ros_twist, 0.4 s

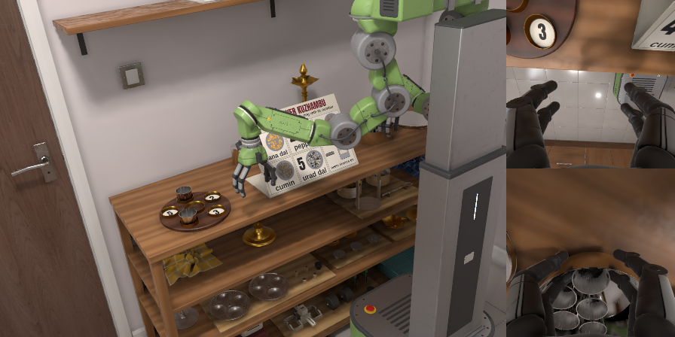R 450 -259 39, -1 0 -100, -40 92 0, 66, tips 18 -41 146, 18 42 147, -18 34 147, -18 -34 147. L 278 525 121, 0 0 -100, 1 -100 0, 99, tips 18 58 147, 18 -58 147, -18 -58 146, -18 58 146. Base. Camera -949 1194 883, 79 -43 -45, -52 -85 -9

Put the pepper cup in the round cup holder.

right_twist: {linear: {x: 0.001, y: 0.000, z: 0.099}, angular: {x: 0.00, y: 0.00, z: 0.07}}
right_gripper: {position: 0.066}
right_thumb: {thumb_x: 0.000, thumb_y: 0.000, thumb_z: 0.000}
right_index: {index_x: 0.000, index_y: 0.000, index_z: 0.000}
right_middle: {middle_x: 0.000, middle_y: 0.000, middle_z: 0.000}
right_ring: {ring_x: 0.000, ring_y: 0.000, ring_z: 0.000}
left_twist: {linear: {x: 0.000, y: 0.000, z: 0.000}, angular: {x: 0.00, y: 0.00, z: 0.00}}
left_gripper: {position: 0.100}
left_thumb: {thumb_x: 0.000, thumb_y: 0.000, thumb_z: 0.000}
left_index: {index_x: 0.000, index_y: 0.000, index_z: 0.000}
left_middle: {middle_x: 0.000, middle_y: 0.000, middle_z: 0.000}
left_ring: {ring_x: 0.000, ring_y: 0.000, ring_z: 0.000}
cmd_vel: {linear: {x: 0.000, y: 0.000}, angular: {z: 0.000}}
